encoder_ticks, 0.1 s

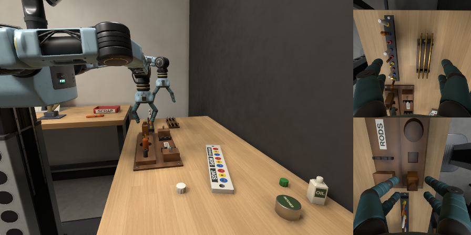R joints 96 6 -102 90 -84 78 81, 413 57 103, 0 0 -100, -100 -4 0, 49, tips 19 -33 130, 19 33 131, -19 33 131, -19 -33 131. L joints 108 53 -113 88 -79 82 32, 522 305 152, 0 0 -100, 100 0 0, 112, tips 19 66 131, 19 -66 131, -19 -66 131, -19 66 131. Torso joints 673. Base. Camera 429 -747 309, 16 96 -25, 99 -17 -1
3138,2118,883,3075,1089,2935,2966,49,19,-33,130,19,33,131,-19,33,131,-19,-33,131,3282,2654,761,3054,1151,2984,2417,112,19,66,131,19,-66,131,-19,-66,131,-19,66,131,673,0,0,2048

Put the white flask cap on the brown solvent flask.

3161,2263,889,3173,1096,2938,2917,50,19,-33,131,19,34,131,-19,33,131,-19,-34,131,3283,2653,761,3054,1151,2984,2419,112,19,66,131,19,-66,131,-19,-66,131,-19,66,131,673,0,0,2048
